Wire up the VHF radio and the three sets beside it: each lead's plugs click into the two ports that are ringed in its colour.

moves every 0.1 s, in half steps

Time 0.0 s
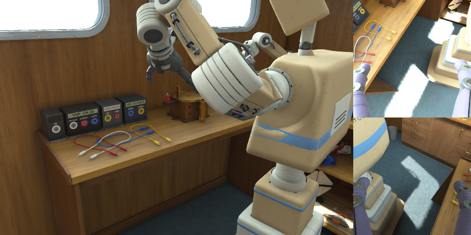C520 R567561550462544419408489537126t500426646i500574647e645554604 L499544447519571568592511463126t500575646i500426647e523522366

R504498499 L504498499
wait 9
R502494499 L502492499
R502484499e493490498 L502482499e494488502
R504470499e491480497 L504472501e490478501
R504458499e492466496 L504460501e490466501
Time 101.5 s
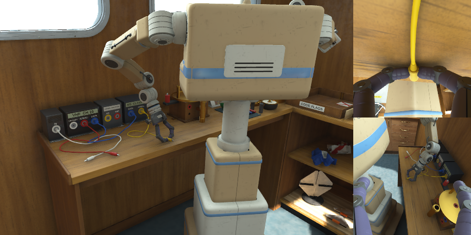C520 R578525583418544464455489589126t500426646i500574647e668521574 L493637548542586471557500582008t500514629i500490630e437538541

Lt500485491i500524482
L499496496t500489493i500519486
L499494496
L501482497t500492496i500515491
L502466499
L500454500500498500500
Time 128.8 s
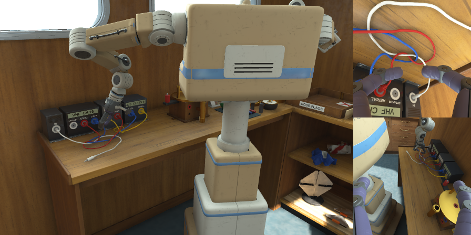C520 R578525583418544464455489589126t500426646i500574647e668521574 L420617536458591500489495401025t500521630i500480631e417523507

L492500456501462497500
L494498458501464497500
L496498457501462497500
L497500461503464497500
L497500461503462497500
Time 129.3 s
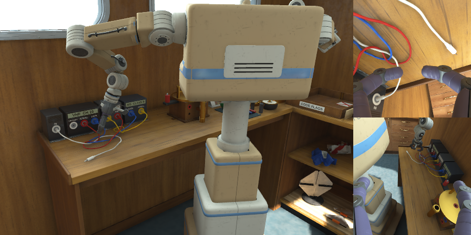C520 R578525583418544464455489589126t500426646i500574647e668521574 L418617525463592488524497403025t500521630i500480631e416520502

L500498462501462497500
L499498465502464499500
L501498466502464499500
L501498466504464499500
L503500470504464499500
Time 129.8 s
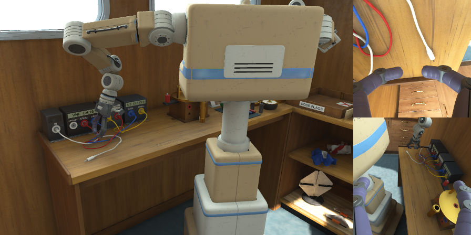C520 R578525583418544464455489589126t500426646i500574647e668521574 L418618515470593479555499417025t500521630i500480631e416517498

L503500470502462499500
L503500472502464499500
L503504472504466499500
L501514472502472499500
L498524475502478499500
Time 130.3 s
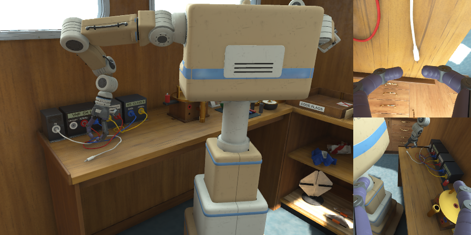C520 R578525583418544464455489589126t500426646i500574647e668521574 L419620508479594473579500438025t500521630i500480631e415515496

L497534480502486499500
L495536485
L497528491500498500500
L499518492
L501508496
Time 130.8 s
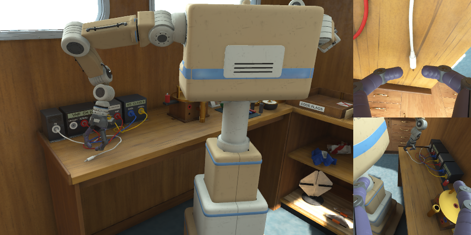C520 R578525583418544464455489589126t500426646i500574647e668521574 L418628504481594471583500444025t500521630i500480631e416518497

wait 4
L502496499
hold
hold
L501504496
L497512491
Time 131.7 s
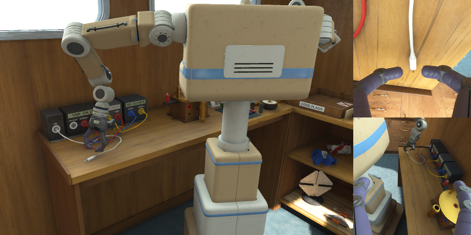C520 R578525583418544464455489589126t500426646i500574647e668521574 L417630504481594472583500444025t500521630i500480631e416519497

L493522485
L492528484
L496528489
L499522492
L501514496
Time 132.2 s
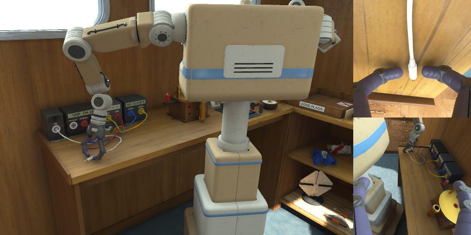C520 R578525583418544464455489589126t500426646i500574647e668521574 L415637501481594471583500444025t500521630i500480631e416522498

L504508499
L504502499
L502500499502498499500
Lt500495500i500505500
hold
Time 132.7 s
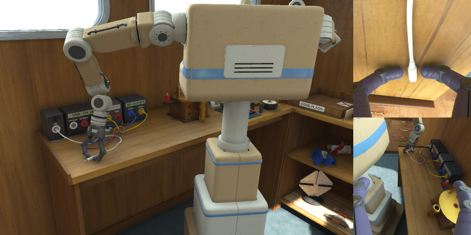C520 R578525583418544464455489589126t500426646i500574647e668521574 L416638501481594472583500445020t500518630i500482630e416523498

Lt500495500
Li500504501
Lt500498501i500504501
Lt500498501i500504501
Lt500497501i500504501
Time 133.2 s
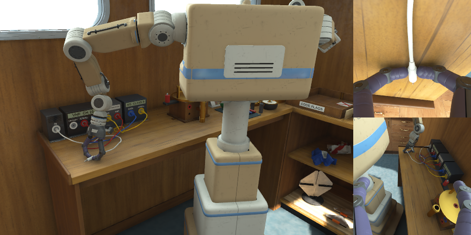C520 R578525583418544464455489589126t500426646i500574647e668521574 L416638502481594472583500445010t500514630i500488630e416523498

Lt500497500i500505500
Lt500498498i500506497
Lt500490493i500518488
Lt500482486i500527477
Lt500482487i500527478
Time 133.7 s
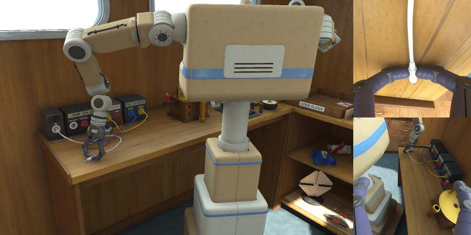C520 R578525583418544464455489589126t500426646i500574647e668521574 L416638502481594472583500445006t500512629i500490629e417523498

Li500528477
Lt500485490i500524482
Lt500488492i500520486
Lt500492495i500515491
Li500514491
L501496497
L501492497
L501486497
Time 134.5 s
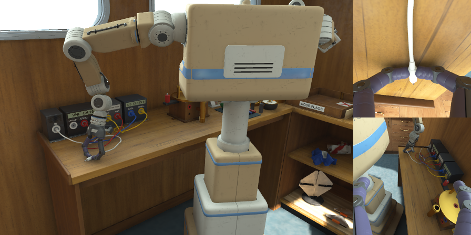C520 R578525583418544464455489589126t500426646i500574647e668521574 L416637501481594472583500445006t500512629i500490630e416523498

L502472499
L502458499500502500500
L500444500500504500500
L497438505500508500500
L492444509501516502500i500516490
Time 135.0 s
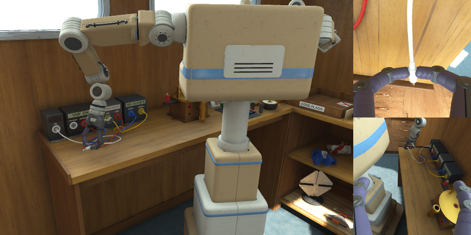C520 R578525583418544464455489589126t500426646i500574647e668521574 L415625502480594473580500441006t500512629i500490630e415515494

L485454513501526502500t500489493i500519487
L481466519501532502500i500518487
L480474523501536502500t500492495i500514491
L479478524501538504500
L480480523503538503500
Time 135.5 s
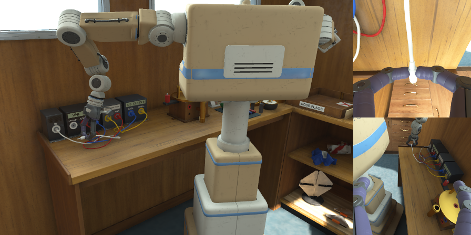C520 R578525583418544464455489589126t500426646i500574647e668521574 L409617509471594482558503418006t500512629i500490630e415509490

L481480525503538501500
L481482525503538501500e501488483
L481484525503538501500
L484486527504540501500
L485488524504540501500
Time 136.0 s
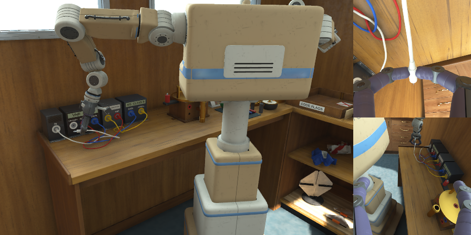C520 R578525583418544464455489589126t500426646i500574647e668521574 L403613517466594496525505403006t500512629i500490630e416505486

L485490524503538501500
L485490526503538501500
L486492528504538501500
L485494526504538501500
L487494525504540501500
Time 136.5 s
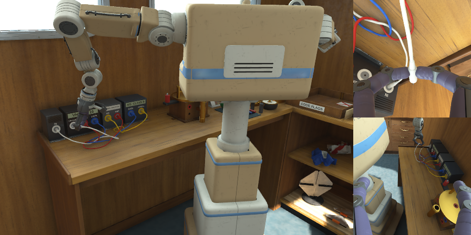C520 R578525583418544464455489589126t500426646i500574647e668521574 L399612524467594511490508401006t500512629i500490630e417501483

L489496525504540499500
L489498525504540499500
L489500525504538501500
L491500524503538501500
L491502524502538499500
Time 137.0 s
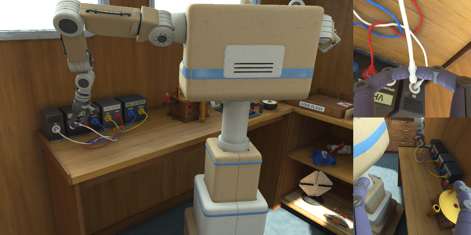C520 R578525583418544464455489589126t500426646i500574647e668521574 L396613532474593524455510411006t500512629i500490630e417500483

L491504524504538499500
L492508522504538499500
L494510521504538499500
L493510523501536497500
L491514524501532497500
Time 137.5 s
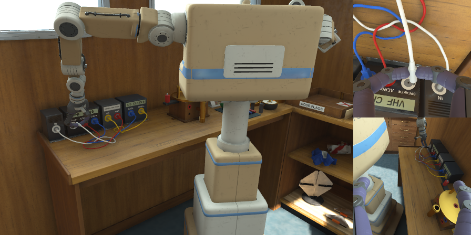C520 R578525583418544464455489589126t500426646i500574647e668521574 L394616539486593533428513432006t500512629i500490630e416503485

L486520528502524499500
L480526530503516501500
L480526530500508500500
L481524525
L487518519
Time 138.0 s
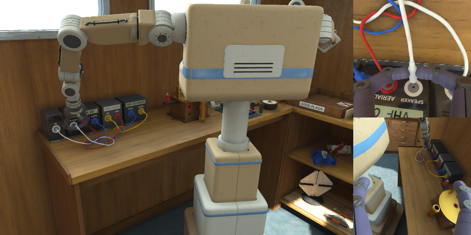C520 R578525583418544464455489589126t500426646i500574647e668521574 L388624547490593535421514440006t500512629i500490630e415513492

L493510511
L497502503
L500498500
hold
hold
L501496502
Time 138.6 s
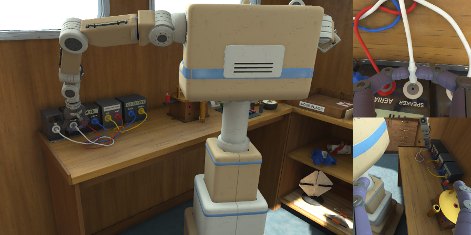C520 R578525583418544464455489589126t500426646i500574647e668521574 L388625548490593535421514440006t500512629i500490630e415515494

L498498507
L494498513
L491498518500502500500
L492498515
L493498511
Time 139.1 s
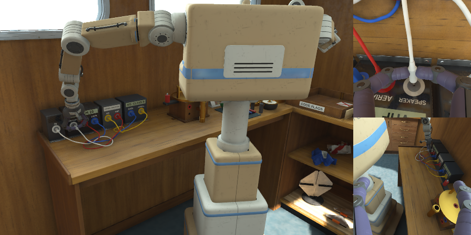C520 R578525583418544464455489589126t500426646i500574647e668521574 L385626552490593535421514440006t500512629i500490630e416518497

L496496508
L496496506
L496496506
L496496508i500516489
L494494508t500489494i500519487
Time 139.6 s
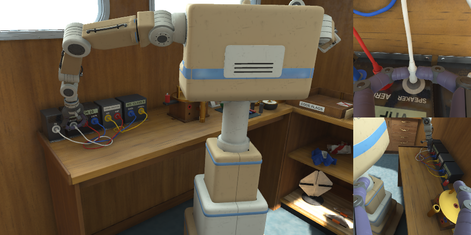C520 R578525583418544464455489589126t500426646i500574647e668521574 L384626554490593535421514440006t500512629i500490629e416519498

L494496508t500487492i500521484
L494494508t500485490i500524481
L493494511t500484488i500527478
L492494513t500482487i500529475
L490494514
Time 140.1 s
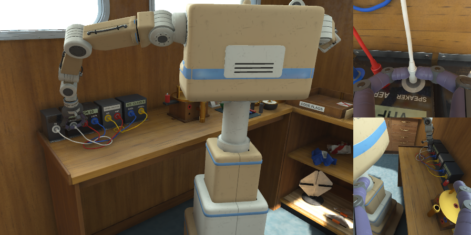C520 R578525583418544464455489589126t500426646i500574647e667521574 L383626555490593535421514440005t500512628i500490629e416520500

L492494513
L492494513
L490494514
hold
L491492516
hold
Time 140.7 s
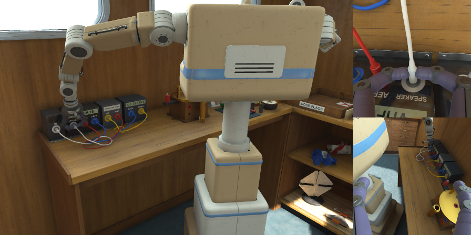C520 R578525583418544464455489589126t500426646i500574647e667521574 L383626555490594534421514440005t500511628i500490629e416521501

hold
L493494511t500490494i500517490
L498494507t500500501i500501500
L501494504t500502500i500498500
L504496501t500504500i500496500
Lt500505500i500494500
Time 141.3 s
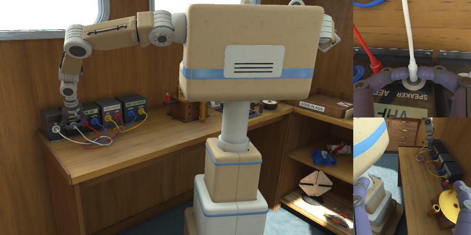C520 R578525584418544464455489589126t500426646i500574647e667521574 L382626556490593535421514440010t500515629i500488629e416520500

Lt500505501i500494501
Lt500504501i500496501
Lt500500501
hold
hold
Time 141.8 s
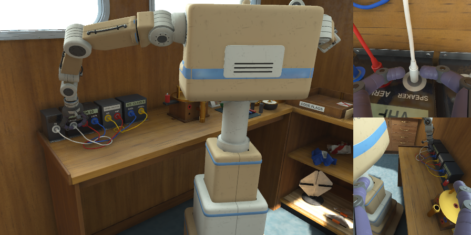C520 R578525583418544464455489589126t500426646i500574647e668521574 L383626556490593535421514440019t500518630i500483630e416520500

L503494497
L504490494
L508482491
L512474485
L520466477
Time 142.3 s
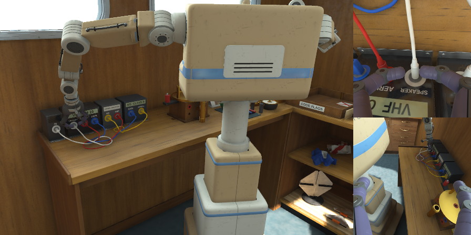C520 R578525583418544464455489589126t500426646i500574647e668521574 L385622553490593535421514440019t500518630i500483630e416517497

L528460465t500506500i500494500
L537452454t500515502i500482505
L543446446t500517508i500478512
L545440441t500516511i500483511e512440441
L547436438t500509508
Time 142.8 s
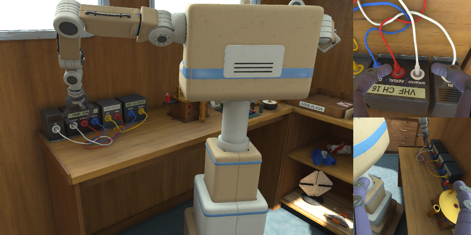C520 R578525583418544464455489589126t500426646i500574647e668521574 L395608540489593535421513440062t500538640i500460642e417502483

L545434441
L544432443
L540436451
L535448459t500501500
L523462469
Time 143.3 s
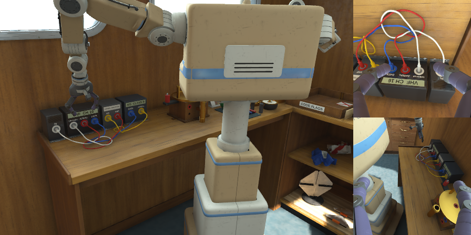C520 R578525583418544464455489589126t500426646i500574647e667521574 L405593527489593535421513440065t500541642i500459643e425485469

L515476480
L508488491t500501500
hold
hold
hold
L503496497
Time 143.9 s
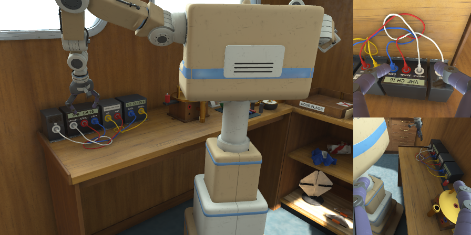C520 R578525583418544464455489589126t500426646i500574647e667521574 L406591526490593535421514440066t500542642i500459643e427483467

hold
hold
hold
hold
hold
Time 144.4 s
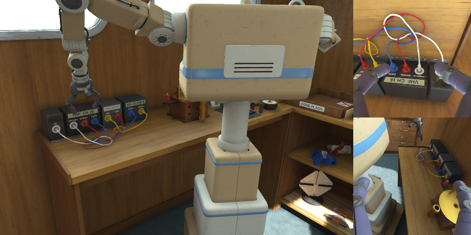C520 R578525583418544464455489589126t500426646i500574647e667521574 L406591525490593535421514440066t500542642i500459643e427483467

hold
hold
hold
hold
hold
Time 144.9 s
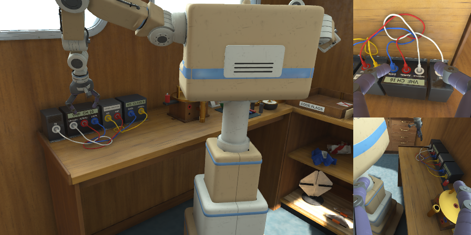C520 R578525583418544464455489589126t500426646i500574647e667521574 L406591525490593535421514440066t500542642i500459643e427483467

done
